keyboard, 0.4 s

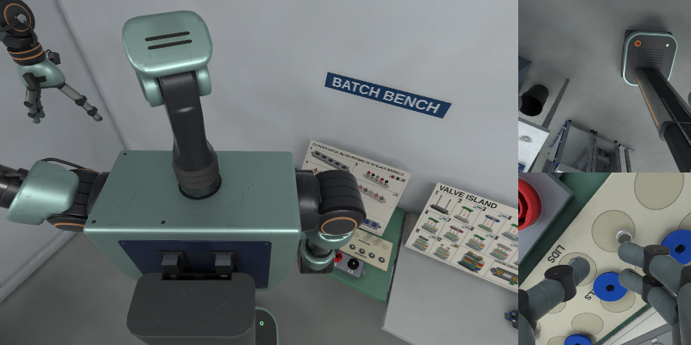R 167 1016 664, 0 100 0, -29 0 96, 21, tips 0 -20 146, 12 18 147, -12 18 146. L -483 436 576, 0 100 0, 100 0 0, 126, tips 0 75 145, 12 -74 147, -12 -74 147. Base. Camera 1882, 1 75 66, 100 -1 0

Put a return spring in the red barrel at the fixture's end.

R> a11 f9 w10 x1
